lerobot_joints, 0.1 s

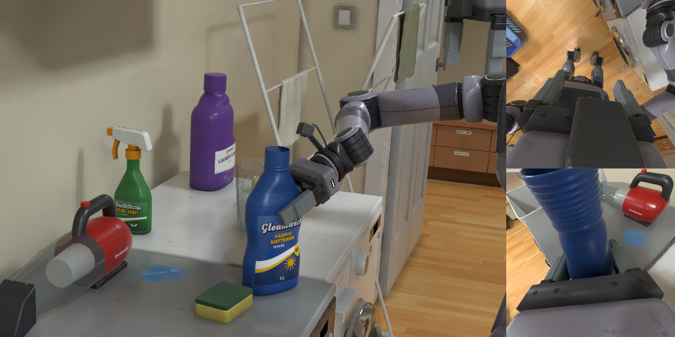R joints 74 45 -83 103 -159 52 69, 621 -182 152, 88 15 -45, 18 -98 1, 67. L joints 151 -2 -112 67 -26 99 -118, 341 -24 430, 0 0 -100, 0 -100 0, 94. Torso joints 390. Camera 1307 1073 610, -44 -86 -26, -89 45 4
{"right_j1.pos": 73.9, "right_j2.pos": 44.7, "right_j3.pos": -82.9, "right_j4.pos": 102.9, "right_j5.pos": -158.7, "right_j6.pos": 52.3, "right_j7.pos": 68.8, "right_grip.pos": 72, "left_j1.pos": 151.3, "left_j2.pos": -2.4, "left_j3.pos": -111.6, "left_j4.pos": 66.6, "left_j5.pos": -25.9, "left_j6.pos": 98.9, "left_j7.pos": -118.3, "left_grip.pos": 100, "t1.pos": 389.7}

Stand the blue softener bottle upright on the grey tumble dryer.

{"right_j1.pos": 74.0, "right_j2.pos": 44.8, "right_j3.pos": -82.9, "right_j4.pos": 103.1, "right_j5.pos": -158.7, "right_j6.pos": 52.4, "right_j7.pos": 68.8, "right_grip.pos": 100, "left_j1.pos": 151.3, "left_j2.pos": -2.3, "left_j3.pos": -111.6, "left_j4.pos": 66.7, "left_j5.pos": -25.9, "left_j6.pos": 98.9, "left_j7.pos": -118.3, "left_grip.pos": 100, "t1.pos": 389.9}
